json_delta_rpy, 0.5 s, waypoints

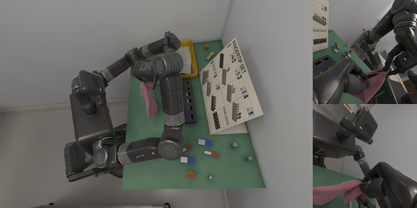R 392 -25 305, 2 27 -96, -71 68 17, 0, tips 15 42 124, 16 57 125, 7 45 63, -10 43 56, -22 41 51. L 443 5 246, -96 -20 -18, -23 96 14, 0, tips 14 -38 125, 17 -52 126, 6 -45 63, -10 -43 56, -22 -42 51. Base. Camera 366 -441 846, 5 46 -89, 92 -38 -14

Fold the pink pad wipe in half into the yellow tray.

{"right": {"position": {"x": -0.2, "y": -0.8, "z": 2.9}, "thumb": {"thumb_x": 0.1, "thumb_y": 6.5, "thumb_z": -2.2}, "index": {"index_x": 1.0, "index_y": -7.2, "index_z": -2.2}, "middle": {"middle_x": 0.0, "middle_y": 0.0, "middle_z": 0.2}, "ring": {"ring_x": -0.5, "ring_y": 0.3, "ring_z": 0.2}, "little": {"little_x": 0.4, "little_y": -0.1, "little_z": 0.0}}, "left": {"position": {"x": -0.5, "y": 0.0, "z": 2.3}, "thumb": {"thumb_x": 2.8, "thumb_y": -18.1, "thumb_z": -6.5}, "index": {"index_x": 3.0, "index_y": 16.9, "index_z": -6.9}, "middle": {"middle_x": 0.0, "middle_y": 0.3, "middle_z": 0.1}, "ring": {"ring_x": -0.3, "ring_y": 0.5, "ring_z": 0.1}, "little": {"little_x": 0.4, "little_y": 0.0, "little_z": 0.0}}, "base": {"forward": 0.0, "left": -0.1, "turn_left": 0.0}}
